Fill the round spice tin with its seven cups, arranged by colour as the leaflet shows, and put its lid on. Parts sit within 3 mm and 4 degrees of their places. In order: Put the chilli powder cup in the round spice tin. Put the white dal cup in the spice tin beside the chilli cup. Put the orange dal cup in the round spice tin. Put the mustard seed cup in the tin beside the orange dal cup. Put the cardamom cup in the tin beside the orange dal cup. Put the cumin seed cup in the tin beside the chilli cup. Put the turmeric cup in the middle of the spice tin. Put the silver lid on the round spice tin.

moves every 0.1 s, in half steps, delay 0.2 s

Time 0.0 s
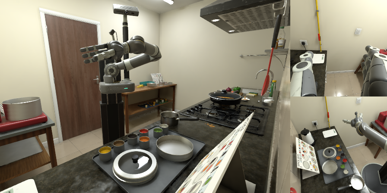C513 R433487426421526444440490579152t500408676i530590678m500590678r470590678e519475558

hold
Ri500503499r500503499
Ri500513494r500513494
Ri500520490r500520490
Ri500528483r500528483
Ri500522485r500522485
Ri500511491r500511491
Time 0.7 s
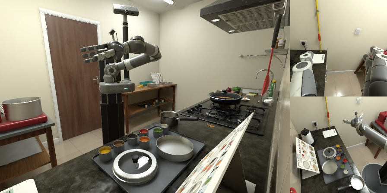C513 R433487426421526444440490579152t500408676i530611668m500590678r470611668e519475558

Ri500505495r500505495
Ri500504497r500504497
Rt500496498i500502498m500498500r500499500
Rt500493495i500503497m500500499r500489509
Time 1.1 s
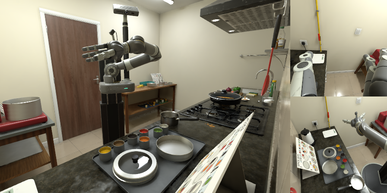C513 R433487426421526444440490579152t500407676i530623658m500590678r470623658e519475558

Rt500499499m500487504r500489509
Rt500506503m500487504r500488508
Rt500511505m500487504r500488508
Rt500508503m500489502r500488507
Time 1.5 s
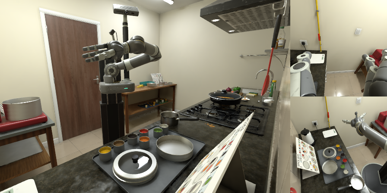C513 R433487426421526444440490579152t500405674i530625656m500581681r470612667e519475558

Rm500492501r500488507
Rt500504501m500493501r500487506
Rt500505501m500494500r500487506
Rt500506501m500494500r500487505
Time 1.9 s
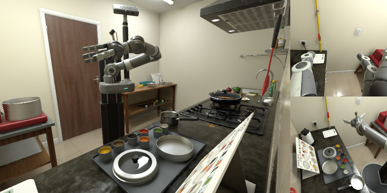C513 R433487426421526444440490579133t500413678i530626655m500570683r470597675e519475558

Rt500506501m500495500r500487505
Rt500506502m500495500r500487504
Rt500507501m500495499r500487504
Rt500506501r500486503
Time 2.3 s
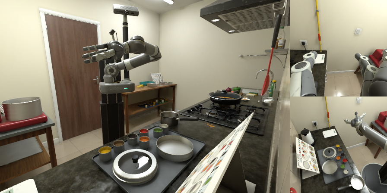C513 R433487426421526444440490579120t500420679i530626655m500563683r470581681e519475558

Rt500505500m500496499r500486503
R506506502503498499500t500505500m500495499r500486502
R514514503503496497500t500505500m500495499r500486502e501504509
R523522506506496496500t500505500m500495499r500486501e504510514
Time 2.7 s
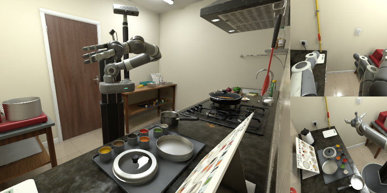C513 R434487426422527444440489579106t500428680i530626655m500557682r470565685e519475559

R533530509508494494500t500505500m500495499r500486501e502510520
R541538510511490491500t500505500m500495499r500486500e501510528
R550546513512486489500t500505500m500495499r500486500e501512534
R560552517515484488500t500505500m500496499r500486499e500510538
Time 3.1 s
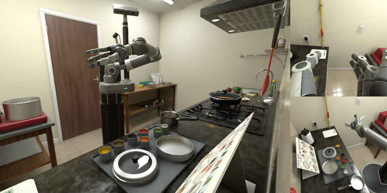C513 R441494428426534442435487575094t500433680i530626655m500551680r470548686e520478563

R569556520517480487500t500505500m500496499r500486499e498510544
R578558521517476487500t500505499m500496498r500487498e495512545
R583560523518474485500t500505499r500487498e494514547
R591560525518472485500t500505499r500487497e492512546
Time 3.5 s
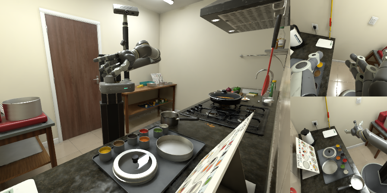C513 R456507432439547436424485563084t500439680i530626655m500546679r470531685e519481573

R596558527518468485500t500505499r500487497e490510547
R600554530517466487500t500505499r500487496e489514549
R601550533515464486500t500505498r500487496e487514549
R601546533513464486500t500506498r500488495e486510546
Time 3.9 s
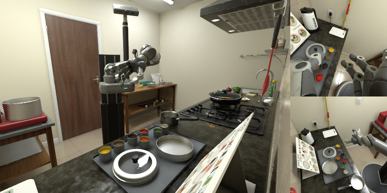C513 R478520438459560431410487541077t500444679i530626655m500544678r470515682e518486584

R598538534511464487500t500506498r500488495e485510543
R591532536510464489500t500506498r500488494e485508543
R585526536508466490500t500504499r500488494e485508537
R575520533506468489500r500489494e486506533
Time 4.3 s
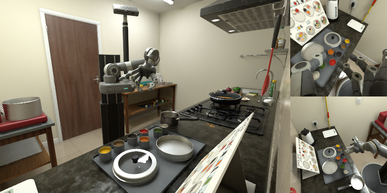C513 R500529446484568429401492515070t500451676i530626655m500544678r470500675e515490594

R566514529503472491500r500489493e486504527
R555510525503478492500r500491494e490506524
R541506521502484494500r500493495e492504518
R527504514501488496500r500496495e494500513
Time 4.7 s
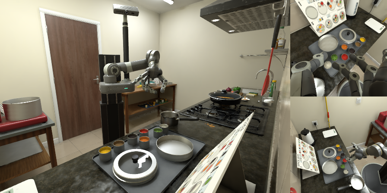C513 R515532453503571429400498494068t500453676i530626655m500544678r470487667e512492600

R514502507501492498500r500497496
Rr500498496
R500500500r500498496
Rr500498496
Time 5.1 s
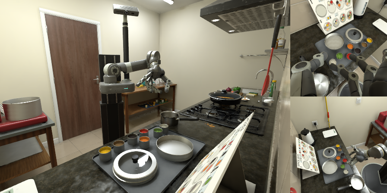C513 R520533455508571430401500488068t500453676i530626655m500544678r470482662e511492602

Rr500498496
R498502499r500498496
R495508496500504500500r500498496
R489520490500510500500r500498496
R482536483503518499500r500498496
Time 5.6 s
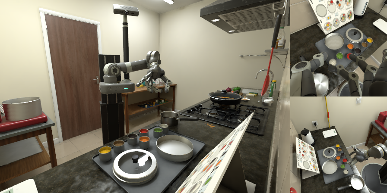C513 R519534455508571430401500489068t500453676i530626655m500544678r470479655e511493602

R476552479504526499500r500498496
R471564473504532499500r500498496
R470568471504534501500r500499496
R466570469504534501500r500499496
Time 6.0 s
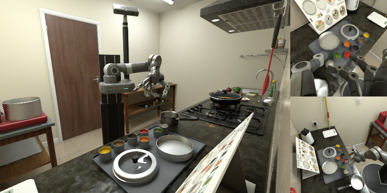C513 R514545450495573431400500507068t500453676i530626655m500544678r470477651e515503596

R466570471503534499500r500499496
R466570471503534499500r500499496
R468570470504534499500r500499496
R470568471506534500500r500499496e511552443
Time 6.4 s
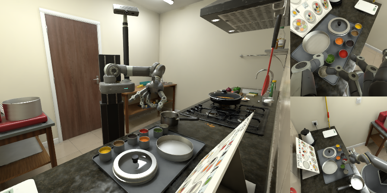C513 R506560444477574437406500533068t500453676i530626655m500544678r470475645e519516586

R471564473504534499500r500499496
R476562479504530499500r500499496
R482556483504524501500r500499496
R491542490502518501500r500499496
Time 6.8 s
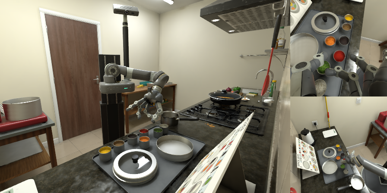C513 R500575438462576447417498556068t500453676i530626655m500544678r470474640e521526573

R495528496501510498500r500500496
R498512499501504498500r500500496
Rr500500496
Rr500500496
